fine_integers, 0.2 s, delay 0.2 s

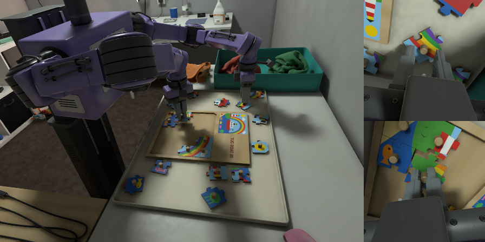R 320 45 54, 0 0 -100, 77 64 0, 11. L 536 214 47, 0 0 -100, -21 98 0, 30. Base. Camera 575 -615 534, -29 76 -58, 95 29 -10
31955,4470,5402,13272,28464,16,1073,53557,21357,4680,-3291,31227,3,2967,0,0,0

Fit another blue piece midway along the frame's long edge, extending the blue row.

31971,4495,4612,13207,28491,19,668,53614,21297,3772,-3289,31207,1,2967,-6,0,-2
